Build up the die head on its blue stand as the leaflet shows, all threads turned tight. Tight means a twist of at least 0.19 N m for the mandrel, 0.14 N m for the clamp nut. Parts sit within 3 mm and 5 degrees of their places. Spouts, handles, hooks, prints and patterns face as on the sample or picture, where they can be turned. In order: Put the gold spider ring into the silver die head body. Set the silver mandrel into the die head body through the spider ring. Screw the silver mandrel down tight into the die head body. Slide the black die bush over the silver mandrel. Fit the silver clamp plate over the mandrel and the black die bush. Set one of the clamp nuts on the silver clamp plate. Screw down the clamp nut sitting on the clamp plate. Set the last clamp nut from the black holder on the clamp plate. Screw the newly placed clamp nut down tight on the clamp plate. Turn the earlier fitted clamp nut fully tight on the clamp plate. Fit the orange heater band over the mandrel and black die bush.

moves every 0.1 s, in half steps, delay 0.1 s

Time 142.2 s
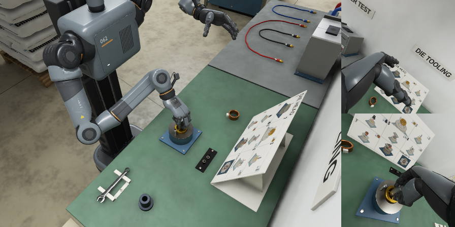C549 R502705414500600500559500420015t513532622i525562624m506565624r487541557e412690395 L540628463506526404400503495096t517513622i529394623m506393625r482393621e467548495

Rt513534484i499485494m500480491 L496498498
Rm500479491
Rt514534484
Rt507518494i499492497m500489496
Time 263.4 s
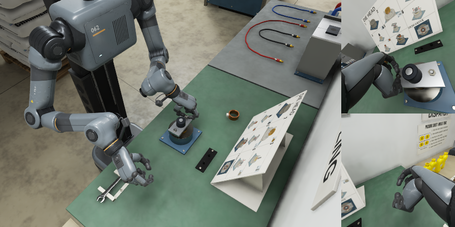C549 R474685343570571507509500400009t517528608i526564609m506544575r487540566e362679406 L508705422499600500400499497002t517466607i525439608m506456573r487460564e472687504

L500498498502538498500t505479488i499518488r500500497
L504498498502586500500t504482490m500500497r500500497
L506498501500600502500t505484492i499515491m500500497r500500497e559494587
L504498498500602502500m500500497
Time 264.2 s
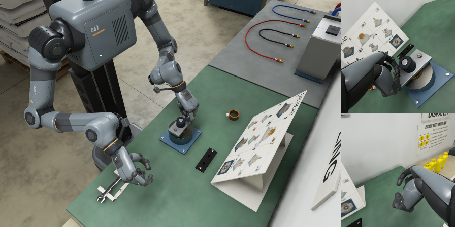C549 R473685343570571507509500400009t517528608i526564609m506544575r487540566e362679406 L508704421500600500446500584000t514464606i525442607m506456568r487459559e493680530

L500500498498462500500i500498500
L498498500498414500500t500501500i500498500r500500501
L496498502498400498500t501500500e435534435
L496498502500398498500
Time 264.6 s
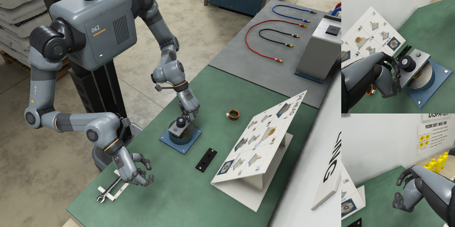C549 R474685343570571507509500400009t517528608i526564609m506544575r487540566e362679406 L508704421500600500431500572001t513466606i525440608m506456569r487459561e488683526

L498498500500398498500t504500501i500499501m500500506r500500505
L498498500498400498500t504491497i499507497m500500505r500500504e446504408
L498498500498400496500t505482492i499515492m500500501r500499500
L498498500500456498500t505478488i499518489m500500497r500500497
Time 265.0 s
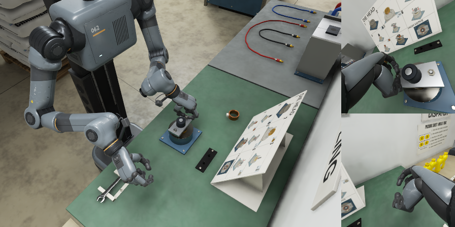C549 R474685342570571507509500400009t517528608i526564609m506544575r487540566e362679406 L507705422500600499400500497000t516465607i525440607m506456573r487459565e472687504

L500500498502538500500t505480489i499517490r500500497
L504500500502586502500m500500497r500500497e552500578
L504500500502600502500t505485492i499514492m500500497r500500497
L504502498502600502500t505486492m500500497
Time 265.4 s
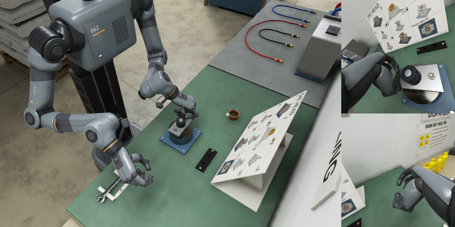C549 R473685343570571507509500400009t517528608i526564609m506544575r487540566e362679406 L507704422500600500403500525000t515463607i525440608m506456569r487459561e480686516

L504502496502600502500t504488494i499511494m500500498r500499498
L502502496502602502500t502494498i500505498m500500499r500499500
L502502496502600502500t500499500i500499500m500500502r500500501e577458554
L502502496500540500500t500501500m500500502
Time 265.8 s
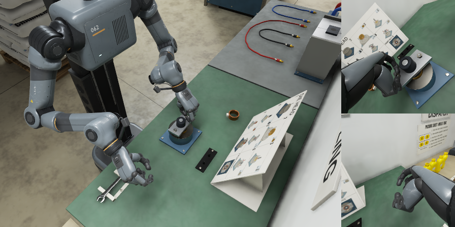C549 R473685343570571507509500400009t517528608i526564609m506544575r487540566e362679406 L508704421500600500439500579000t515464607i525441608m506456567r487458559e489682527

L502502498500460500500t500502500i500498500
L498500500500414500500t500502500i500497500
L496500500498400498500i500498500
L496500500498396498500i500501500e438524423
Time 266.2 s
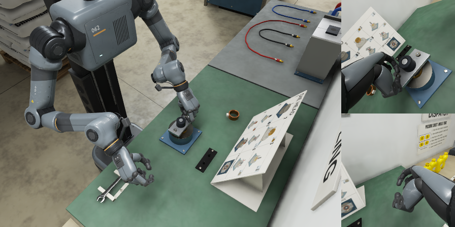C549 R474685343570571507509500400009t517528608i526564609m506544575r487540566e362679406 L508704421500600500432500573003t515467608i525438608m506456569r487459560e488683526

L500498502500396498500t503499500i500500501m500500506r500501505
L500498502500396498500i499504501r500501507
L498498502500400498500t502497498i500502499
R500500500 L496498500500458498500t502489495i499509495m500500499r500499500
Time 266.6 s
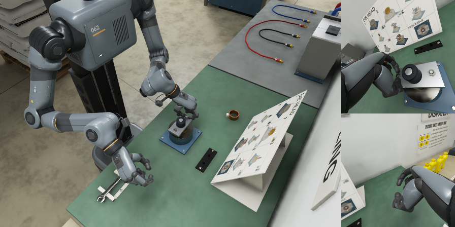C549 R474685343570571507509500400009t517528608i526564609m506544575r487540566e362679406 L508705422499600500400499498002t517467608i525440609m506456574r487460565e472687504

L500498500502536498500t503482491i499513491m500500497r500500497e525502533
L504502502502584500500t503483491i499515490r500500497
L506502503502598502500t503484492m500500497r500500497
L506502503502600502500t503484491i499515490m500500497r500500497e563484587
